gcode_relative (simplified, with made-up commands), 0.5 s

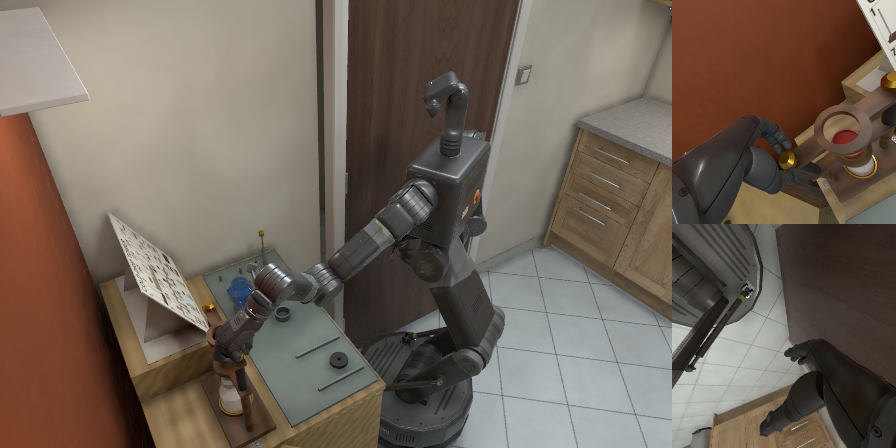R 92 -196 717, -81 -41 -42, 54 -26 -80, 96, tips 15 -12 123, 21 106 124, 4 106 125, -13 107 122, -28 104 102. L 175 791 1114, 1 0 -100, -50 -86 0, 28, tips 15 -25 125, 24 -67 125, 6 -68 125, -10 -43 56, -22 -42 51. Base. Camera -422 1314 2055, 42 -68 -59, -85 -53 0

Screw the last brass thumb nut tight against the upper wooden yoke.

T2 G91 G1 X-0.5 Y-0.5 Z-0.4 A0.0 B0.2 C60.0 S24.0
T2 M100 (thumb) -0.9 -2.6 -0.4
T2 M100 (index) -1.0 2.8 0.1
T2 M100 (middle) 0.0 2.8 0.1
T2 M100 (ring) 0.9 1.7 9.9
T2 M100 (little) 0.4 2.2 8.2
